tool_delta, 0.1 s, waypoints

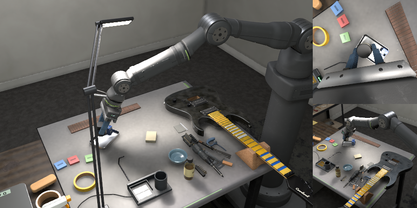R -237 884 1035, -43 89 -12, -29 -1 96, 40. Camera 967, -1 59 80, 100 1 0

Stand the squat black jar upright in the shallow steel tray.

R508505526501500499495
